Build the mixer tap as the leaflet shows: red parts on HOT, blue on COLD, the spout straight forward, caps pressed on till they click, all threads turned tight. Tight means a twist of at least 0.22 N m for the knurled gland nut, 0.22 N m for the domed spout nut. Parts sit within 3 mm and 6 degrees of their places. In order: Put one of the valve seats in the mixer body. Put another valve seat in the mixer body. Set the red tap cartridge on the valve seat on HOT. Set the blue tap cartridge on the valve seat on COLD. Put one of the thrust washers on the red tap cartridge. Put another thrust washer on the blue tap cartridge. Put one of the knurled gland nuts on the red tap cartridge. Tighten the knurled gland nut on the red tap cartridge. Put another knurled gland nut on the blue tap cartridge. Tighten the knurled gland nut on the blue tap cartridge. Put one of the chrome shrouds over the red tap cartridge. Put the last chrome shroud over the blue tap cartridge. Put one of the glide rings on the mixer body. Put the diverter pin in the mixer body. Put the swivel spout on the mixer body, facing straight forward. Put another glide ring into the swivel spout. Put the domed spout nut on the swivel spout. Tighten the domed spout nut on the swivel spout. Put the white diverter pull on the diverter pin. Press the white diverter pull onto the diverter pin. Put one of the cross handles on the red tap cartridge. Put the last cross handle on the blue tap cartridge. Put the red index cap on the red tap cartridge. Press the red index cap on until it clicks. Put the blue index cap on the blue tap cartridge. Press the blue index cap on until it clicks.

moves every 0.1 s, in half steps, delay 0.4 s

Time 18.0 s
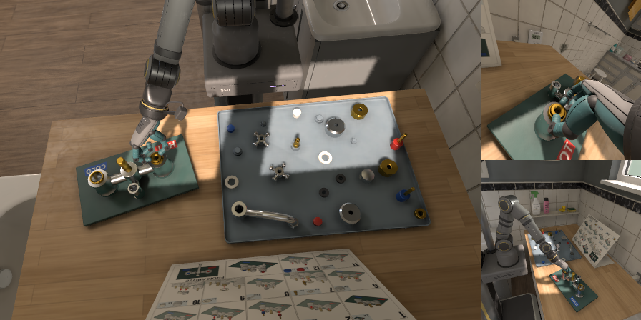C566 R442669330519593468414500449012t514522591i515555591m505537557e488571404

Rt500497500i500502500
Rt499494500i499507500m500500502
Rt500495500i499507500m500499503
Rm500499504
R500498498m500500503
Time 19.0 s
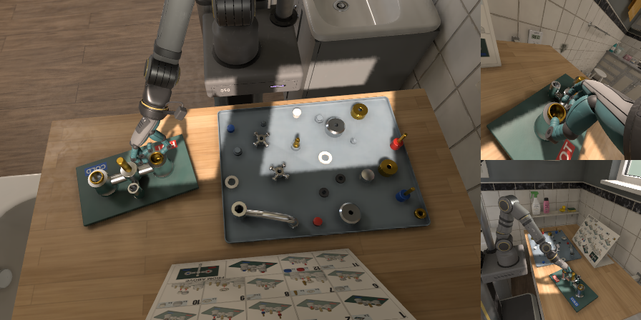C566 R442669330519593468414500449022t513516591i514563592m505536562e488571405

R498476498e490496526
R496474499e495498523
R498472500
R502474498
R502484498500498498500
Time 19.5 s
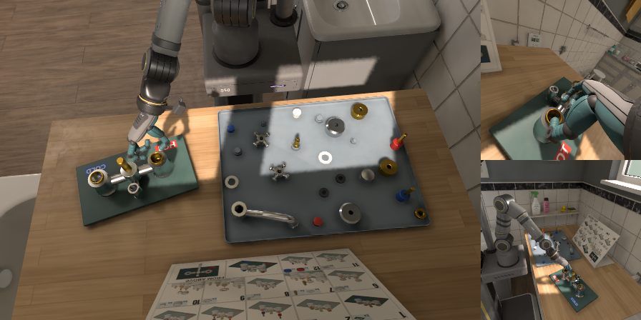C566 R443664330519593468414500449022t513515591i514563592m505537562e487570410

R500492498500498498500
hold
hold
hold
hold
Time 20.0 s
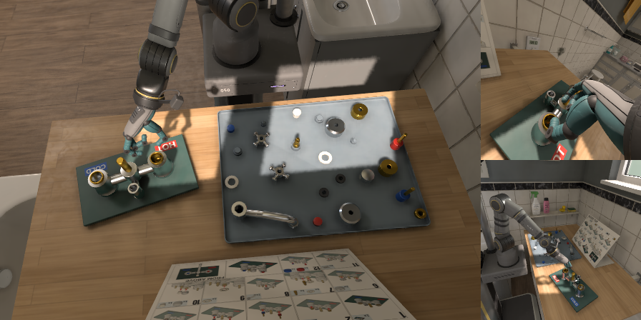C566 R442659330519593467413500450022t513515591i514563592m505537562e488569414

Rt501501500
Rt513508502i500508503m500500507
Rt533524500i501527506m499511530
Rt541540490i503547497m498549543
Rt530552477i508546488m499586520
Rt506552469m500577497
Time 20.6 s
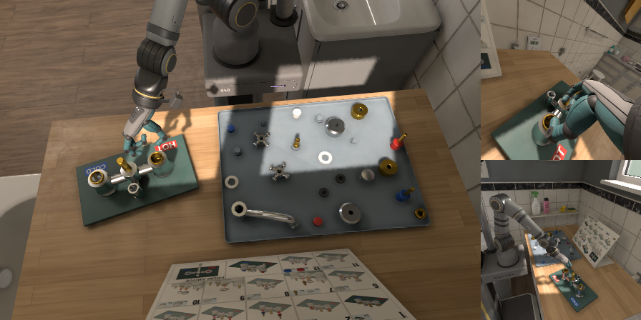C566 R442658330519593468414500450021t516517592i513564592m505537563e488569414

Rt492536477i506512491
Ri503504496
Rt492503501i502498502m498495503
Rt494494509i502488510m499451515
Rt490487514i502482514m500417492
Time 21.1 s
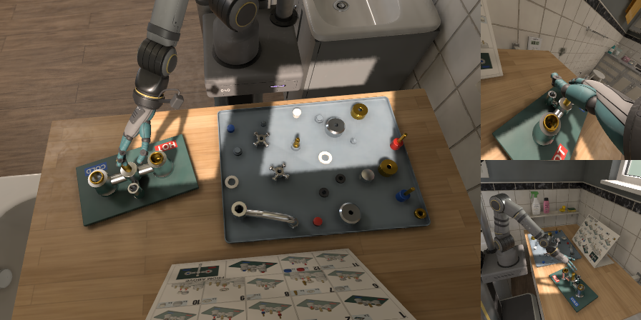C566 R443658330519593468414500449025t557581565i521618584m506619595e488569414

Rt483483513i502481513m499420460
Rt483487508
Rt487494502
Rt494498499i499494503
Rt499497501m501500494
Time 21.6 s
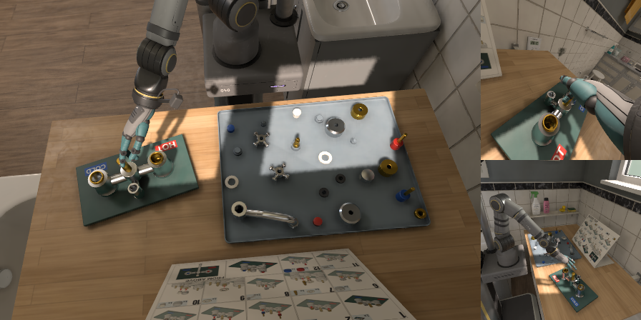C566 R442658330519593468414500450000t540575576i524602596m504543587e488569414

R500496498
R507480497500498500500
R521464490500496500500t500499501
R554468477502492502500
R586484466503488503500
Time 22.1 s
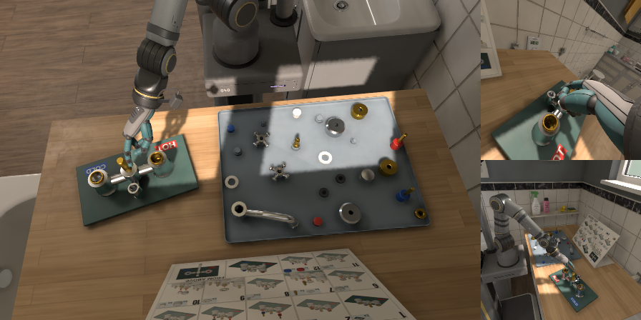C566 R442658330519593468414500450000t528568578i524593601m504533556e488569414

R610500459503486503500
R619508453503484503500
R624514452503484503500
R624516450503484503500
R624514452502484502500
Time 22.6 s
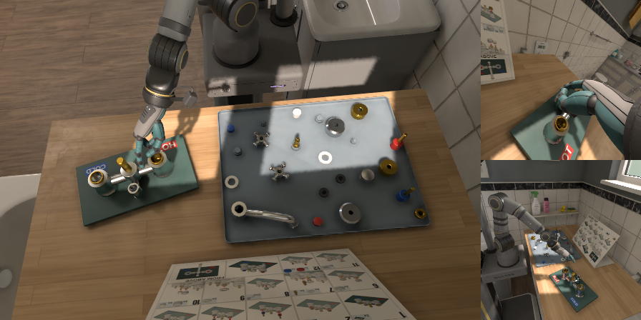C566 R456653325520593470417500444000t528566580i524592602m505533554e494569416

R624512450501482504500e447510455
R624512452501482504500e439516441
R622510452502484502500e440524429
R625512456502484502500e458530421
R626514459502484502500e476536415
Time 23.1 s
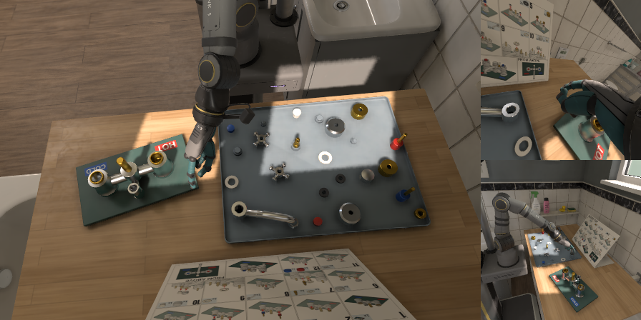C566 R481656316520595475424499435000t528566580i524592602m505533554e492569413

R627516465502484502500e495538415
R627516471502484502500e510542418
R628516478502482502500e523542423
R631514484503482503500e536544430
R629514490503482503500e546544434
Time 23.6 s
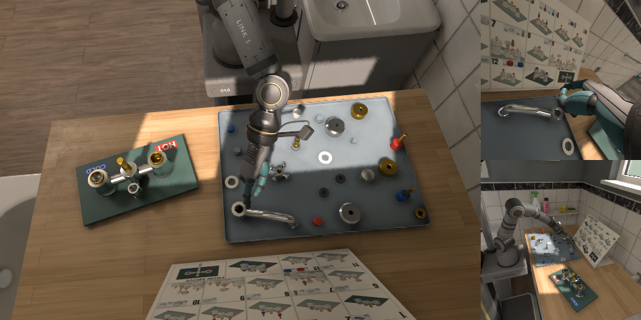C566 R512660305520596480434498425000t528566580i524592602m505533554e480577393

R630516497502484502500e554546441
R631516503502484502500
R630516507502484502500
R630516513502482502500
R629516519502482502500
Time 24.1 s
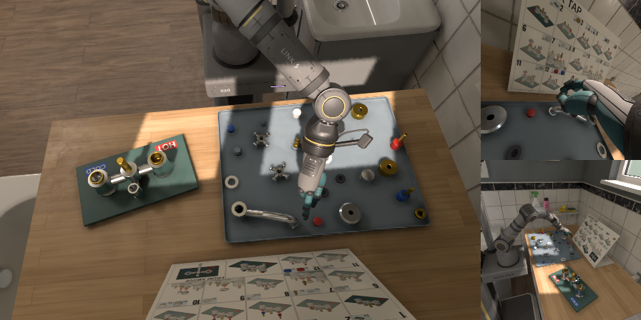C566 R541663302520597485444499417000t528566580i524592602m505533554e488587377

R628516523502484502500e579552477
R628516525503484503500
R628516525503484503500
R625516526502484502500
R619518525502484502500
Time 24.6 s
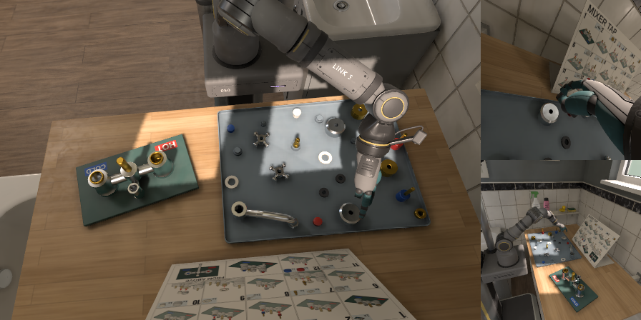C566 R571667305519598489455499410000t528566580i524592602m505533554e505597369

R606522522502486502500
R575530515502488502500
R541534507500492500500
R514524501
R502512500
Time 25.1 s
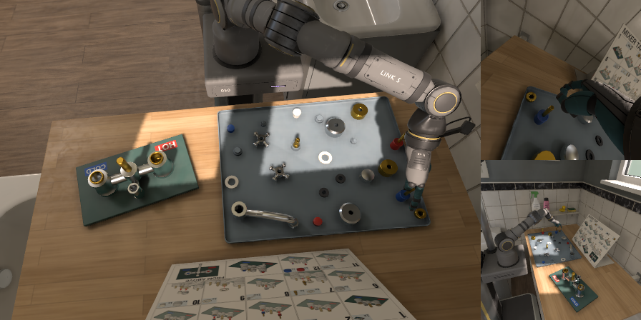C566 R598671310517598494466500406000t528566580i524592602m505533554e526611370

hold
hold
hold
hold
hold
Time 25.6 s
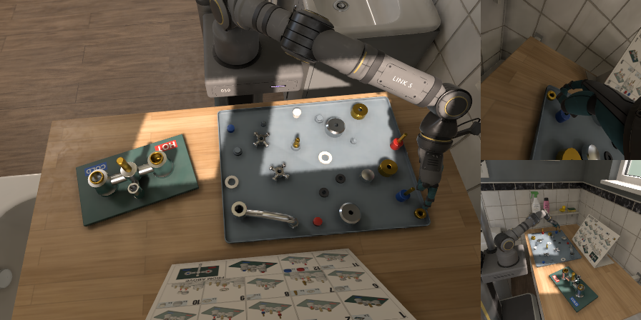C566 R604676311517598495470500405000t528566580i524592602m505533554e531616371

R498496500
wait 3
R498502498500496508500
R500506498498490516500
R503514497499486522500
R503518497499484524500
R501524496497486522500
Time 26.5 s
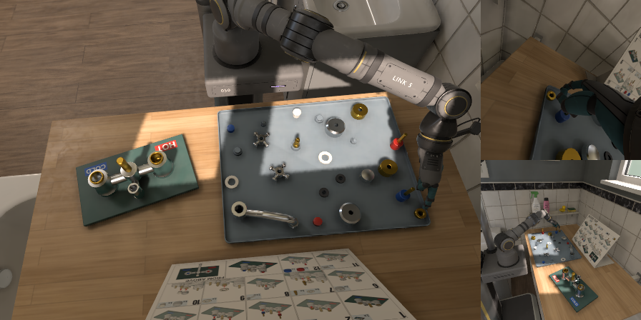C566 R604676311517598495470500405000t528566580i524592602m505533554e531616371

R500526498498490518500
R500524500
R500518500499498504500
hold
hold
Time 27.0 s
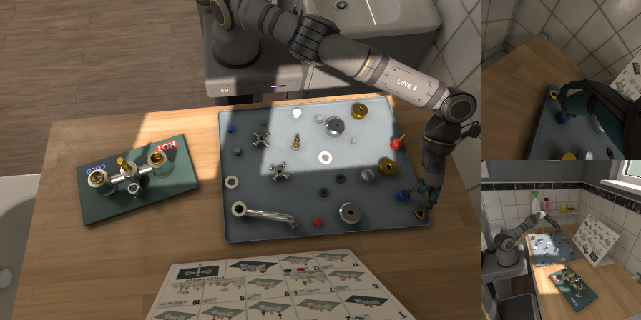C566 R604680310501600495480495402000t528566580i524592602m505533554e537623374

R498500500
hold
hold
R498500500
R498502500
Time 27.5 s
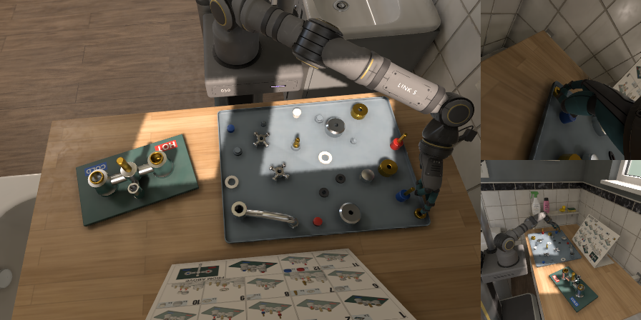C566 R604683310498600494482494402000t528566580i524592602m505533554e538625375

R498506500
R498508500
R498508500
R498506500
R498506500
R498504500
R498504500
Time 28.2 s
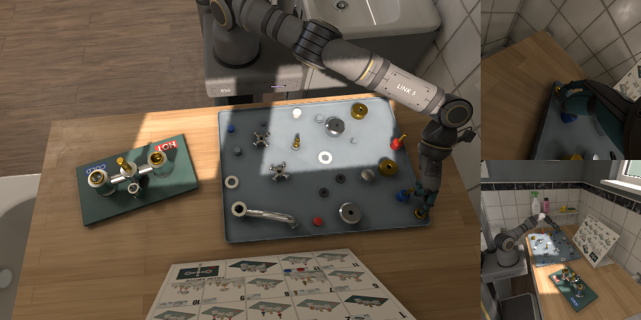C566 R604685310498600494482494402000t528566580i524592602m505533554e538625375

R498504500
R498504500
R498504500
R498504500i501500500
R498506500
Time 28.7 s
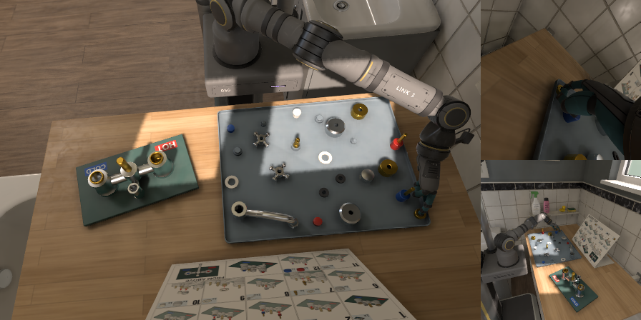C566 R604686310498600494482494402000t528566580i524592602m505533554e538626375

hold
hold
R498498500
hold
hold
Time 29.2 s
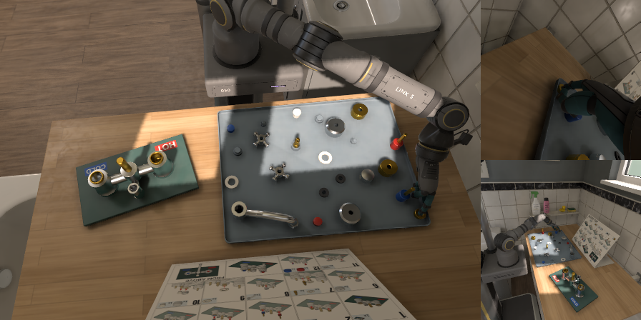C566 R604687310498600494482494402000t528566580i524592602m505533554e539627375

hold
R497496505
R497492512
R495492523502500502500i499500501e492486492
R495494532503500505500
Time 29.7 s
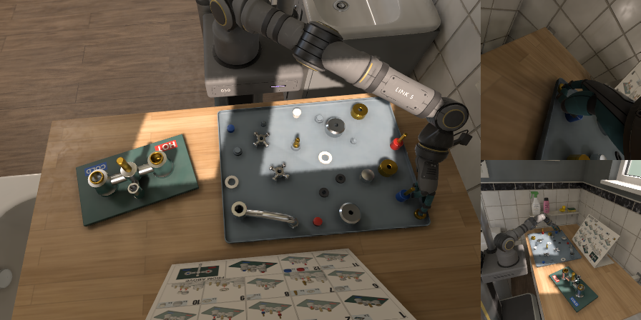C566 R604687310498600494482494402000t528566580i525592602m505533554e539627375

R491496539502494500500
R486496542502488492500i500498500
R480496545503484486500i500496501
R477498546506482483500i500498500
R479498547506480481500i500501499
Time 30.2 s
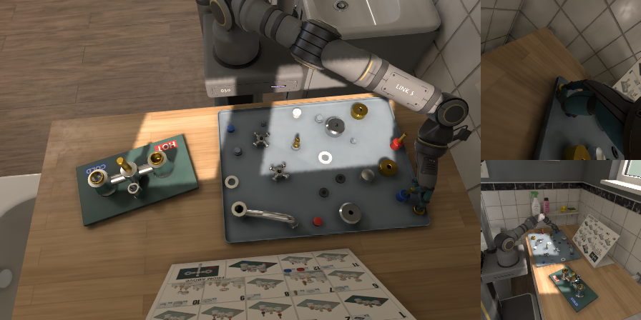C566 R603687314496600495482495402000t528566580i524593603m505533554e536623374

R479498547506480481500e442452485
R482498545506480483500i500503498e443462487
R482498545508480483500i500503499
R482498541508480483500i500502499
R483498537507484485500i501502500
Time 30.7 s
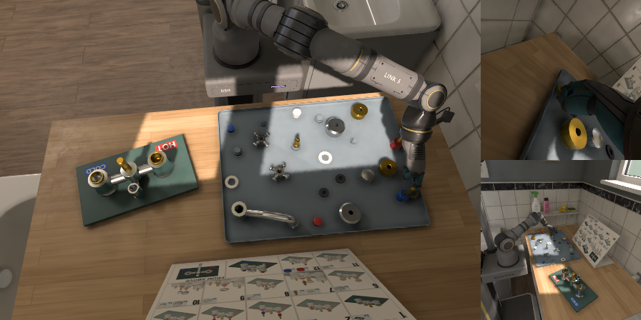C566 R600686325508600497495498400000t528566580i524590603m505533554e523609369

R486498527505488489500i501500500
R490498518504492493500i501500500
R493490511
R497482503
R498476500
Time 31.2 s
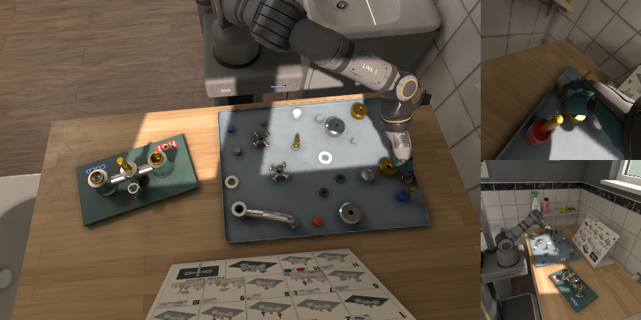C566 R597686334520598504509502400000t528566580i524593601m505533554e513602368

R498476500
R498482500i499500500
hold
Ri499500501
hold
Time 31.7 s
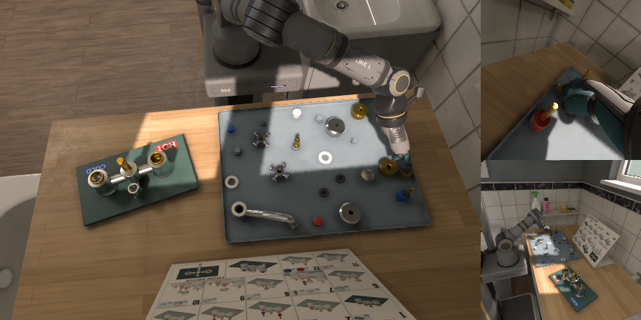C566 R596683336523597506512503401000t528566580i525593601m505533554e511600369

R498498500
Ri501501500
Ri501500500
hold
hold
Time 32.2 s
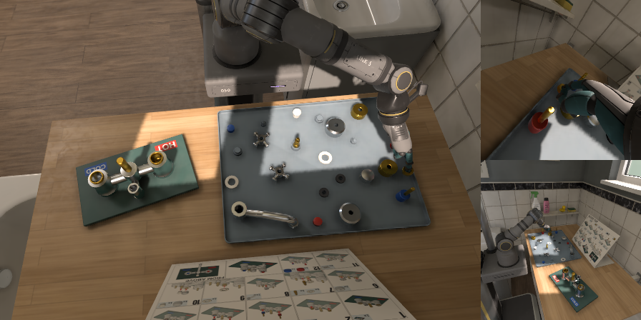C566 R596682336522597506512503401000t528566580i524593602m505533554e511599369

Ri500500499
Ri500501499
Ri500501499
Ri500500499
hold
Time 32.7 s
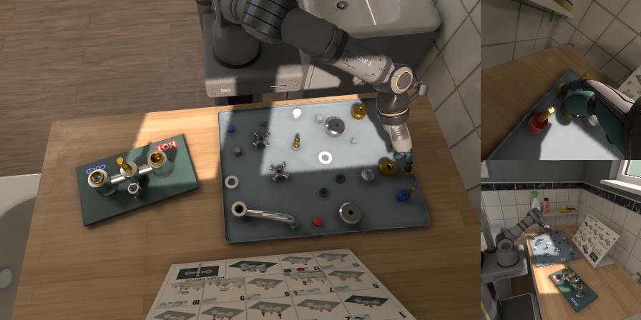C566 R596682336522597506512503401000t528566580i524593603m505533554e511599369

Ri500499500
hold
hold
R499496496501498506500
R500494492501496515500
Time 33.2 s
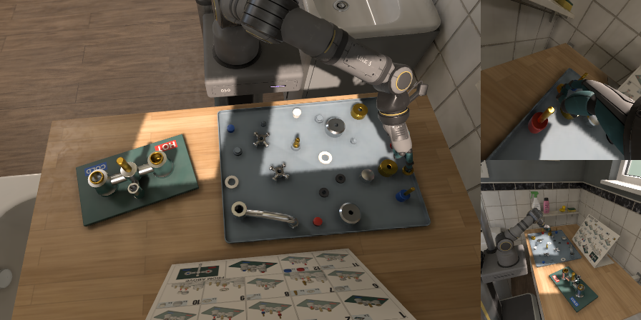C566 R596682336522597506512503401000t528566580i524592601m505533554e511599369

R502492484502492527500
R503492478504492536500
R504492472505490542500
R505496470505490542500
R507498469505490542500i500500501
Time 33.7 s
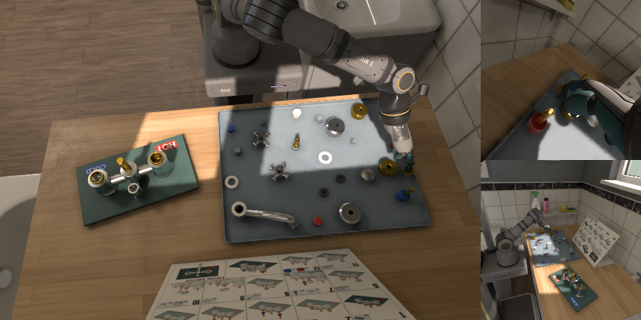C566 R596681335517598507513504401000t528566580i524592602m505533554e513601369

R507502471503490542500
R506502475503490540500
R505504479502490535500
R504504484502492527500i500501500
R500504490500496518500
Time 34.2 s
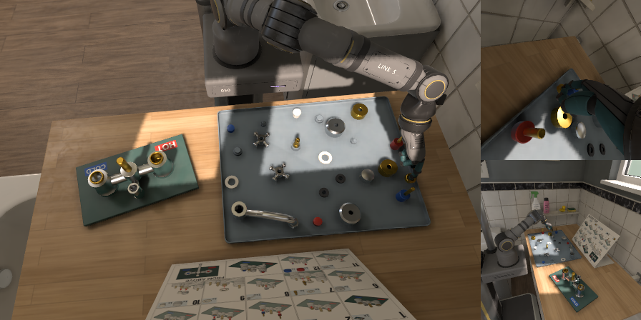C566 R597680329485598511518513402000t528566580i524592602m505533554e525610370

R499502494
Ri499500500
Ri499500499
R498498500500500500500
Ri500501499
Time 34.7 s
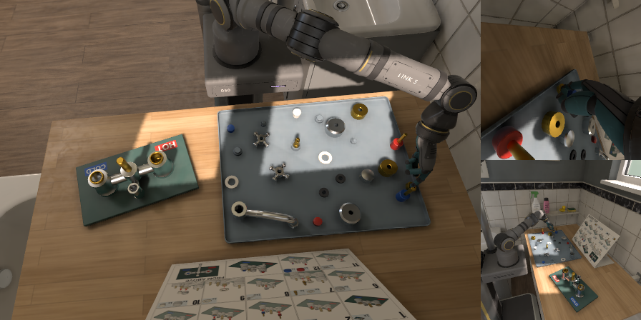C566 R597681325463592511520520404000t528566580i524593602m505533554e535619374

Ri500500499
hold
hold
hold
R500500500i501501500
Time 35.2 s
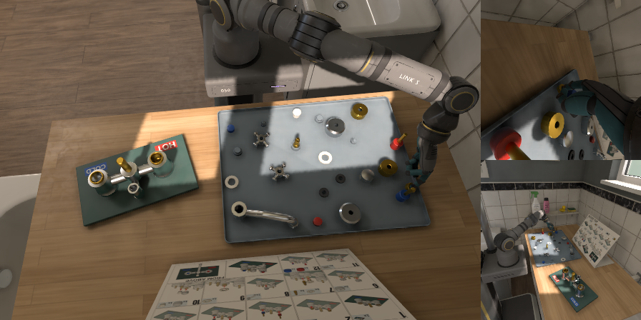C566 R597681325462592511519520404000t528566580i524593602m505533554e536619374

hold
R502500500
hold
R502498500i500499501
Ri500498501
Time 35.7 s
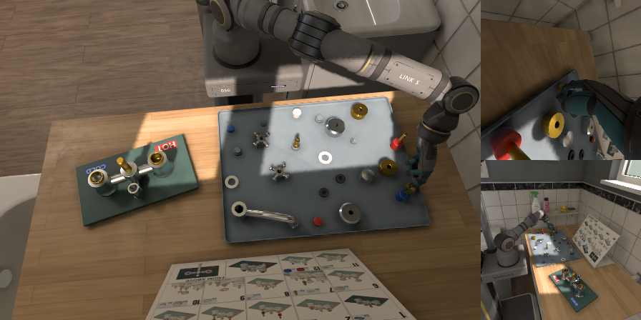C566 R597681325462592511519520404000t528566580i524593601m505533554e536619374

R502498498
hold
R502498500i499500500
hold
R502498500
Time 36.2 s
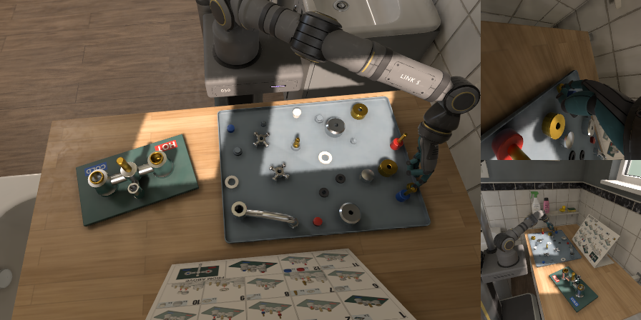C566 R598682325462592511519520404000t528566580i525592602m505533554e537620375

Ri500501500
R502500498
hold
R502500500
R502498500i501501500
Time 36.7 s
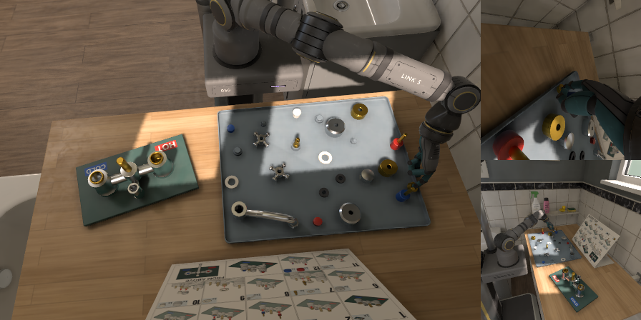C566 R599681325462592511519520404000t528566580i524591602m505533554e538621375

R502498500
R502498500i502502499
R498498500
hold
Ri503502499
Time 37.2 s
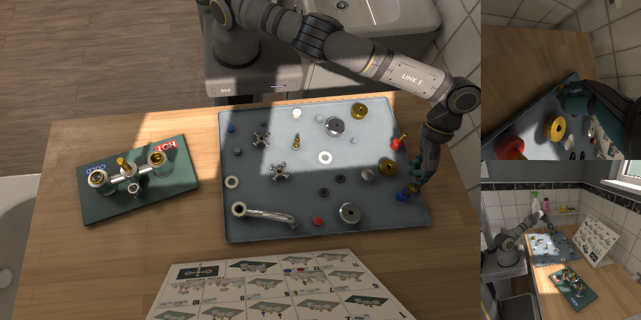C566 R599682325462592511519520404000t528566580i523591603m505533554e538621376

hold
Ri503502499
hold
R500498502
R501498506
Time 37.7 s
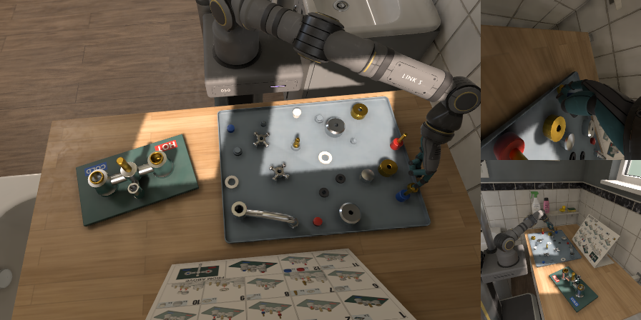C566 R599682325462592511519520404000t528566580i523592602m505533554e538621376

R499498512i503502499
R499496514
R500496516
R499498514
R499498514
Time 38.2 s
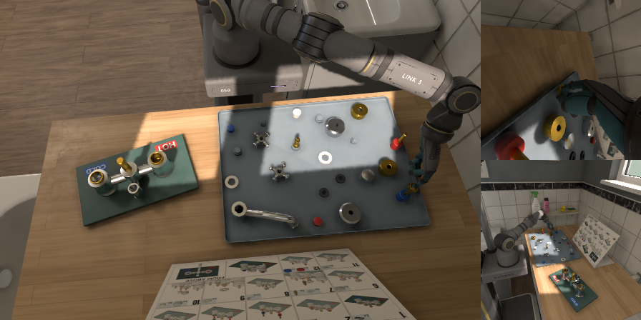C566 R599681325462592511519520404000t528566580i524592602m505533554e538621376

R499498514i502499500
R499498514i502498501
R498498516
R498498516
R498498516i502498501
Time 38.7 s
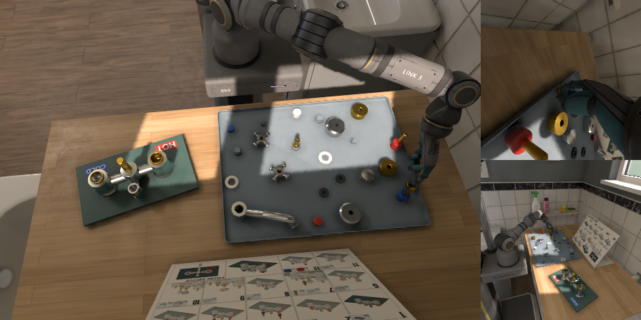C566 R599681329462592511519519404000t528566580i525594601m505533554e537618376

R499498514
R499496514
R499496514i501498500
R499496514
R499498514i501500500
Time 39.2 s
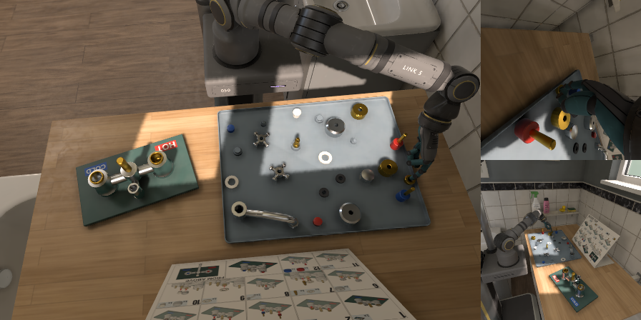C566 R599681332462592511519519404000t528566580i525593602m505533554e536616376

R497498514i501500500
R497498512
R498498508
hold
hold
